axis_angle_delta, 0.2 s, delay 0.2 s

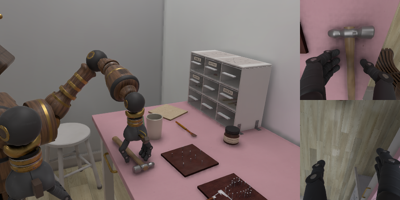R 666 15 134, 0 0 -100, 0 100 0, 126, tips 0 -75 145, 23 74 147, 0 74 147, -23 74 147. L 471 444 18, 0 0 -100, -25 -97 0, 51, tips 0 35 145, 23 -34 147, 0 -33 146, -23 -33 146. Camera 1153 -84 584, -70 62 -35, 66 75 1

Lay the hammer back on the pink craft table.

right position: 0.0 0.0 0.0; thumb: 0.0 0.0 0.0
left position: -0.1 0.0 1.5; rotation: 0.44 -0.90 0.00 1.6; gripper: 5.2; thumb: 0.0 0.1 0.0; index: 0.0 0.0 0.0; middle: 0.0 0.0 0.0; ring: 0.0 0.0 0.0
